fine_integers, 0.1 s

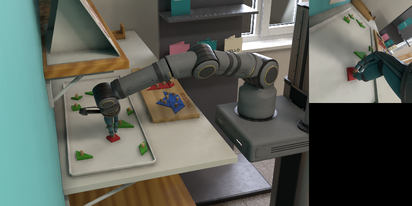R 574 -56 35, 0 0 -100, -39 -92 0, 11, tips 12 28 105, 20 51 106, 6 52 105. Base. Camera 740 1153 736, -23 -87 -44, -96 27 -3
57385,-5605,3516,30798,-6187,54,1051,1248,2820,10506,1981,5101,10585,554,5162,10528,0,0,0

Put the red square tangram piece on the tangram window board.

57380,-5592,2727,30802,-6190,80,0,1248,3420,10406,1981,4401,10485,554,4662,10528,-2,26,0
